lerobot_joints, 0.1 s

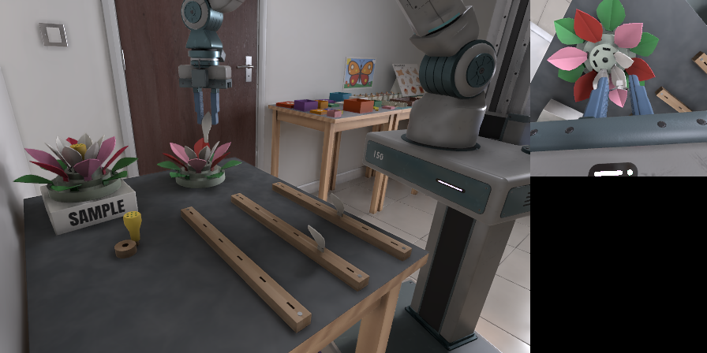R joints 6 39 -28 92 22 54 80, 560 -231 937, 0 1 -100, -86 52 1, 25. Torso joints 513. Base. Camera 700 497 1080, -35 -86 -37, -93 36 2
{"j1.pos": 5.7, "j2.pos": 39.0, "j3.pos": -27.9, "j4.pos": 92.5, "j5.pos": 22.1, "j6.pos": 54.5, "j7.pos": 79.5, "grip.pos": 22, "t1.pos": 513.3, "forward.pos": 0.0, "left.pos": 0.0, "turn_left.pos": 0.0}

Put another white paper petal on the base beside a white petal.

{"j1.pos": 7.9, "j2.pos": 43.2, "j3.pos": -29.6, "j4.pos": 91.4, "j5.pos": 25.6, "j6.pos": 52.3, "j7.pos": 85.7, "grip.pos": 21, "t1.pos": 513.3, "forward.pos": 0.0, "left.pos": 0.0, "turn_left.pos": 0.0}
